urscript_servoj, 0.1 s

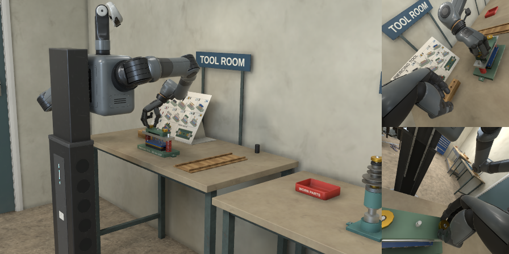R joints 96 15 -109 67 -29 66 71, 401 151 932, 0 -1 -100, -89 45 -1, 19, tips 17 28 123, 25 63 124, 6 64 124, -13 40 63. L joints -26 47 36 140 75 -83 -11, 378 387 1016, 0 0 -100, -89 46 0, 18, tips 17 -29 124, 25 -64 125, 6 -64 125, -13 -40 67. Torso joints 685. Base. Camera -890 -1736 1393, 62 75 -20, 77 -64 1
servoj([1.6687, 0.2641, -1.8952, 1.1776, -0.5013, 1.1473, 1.2422]) # right
rq_move(205) # right
set_thumb([0.017, 0.028, 0.123]) # right
set_index([0.025, 0.063, 0.124]) # right
set_middle([0.006, 0.064, 0.124]) # right
set_ring([-0.013, 0.040, 0.063]) # right
servoj([-0.4615, 0.8161, 0.6231, 2.4520, 1.3085, -1.4556, -0.1998]) # left
rq_move(206) # left
set_thumb([0.017, -0.029, 0.124]) # left
set_index([0.025, -0.064, 0.125]) # left
set_middle([0.006, -0.064, 0.125]) # left
set_ring([-0.013, -0.040, 0.067]) # left
set_torso([0.685])
set_base([0.000, 0.000, 0.0000])

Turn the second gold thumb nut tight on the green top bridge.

servoj([1.6860, 0.4300, -1.9182, 1.4387, -0.4982, 0.7576, 1.6218]) # right
rq_move(244) # right
set_thumb([0.021, 0.064, 0.108]) # right
set_index([0.023, 0.045, 0.118]) # right
set_middle([0.006, 0.043, 0.115]) # right
set_ring([-0.013, 0.040, 0.060]) # right
servoj([-0.4605, 0.8172, 0.6219, 2.4501, 1.3080, -1.4555, -0.2002]) # left
rq_move(208) # left
set_base([0.000, 0.000, 0.0002])
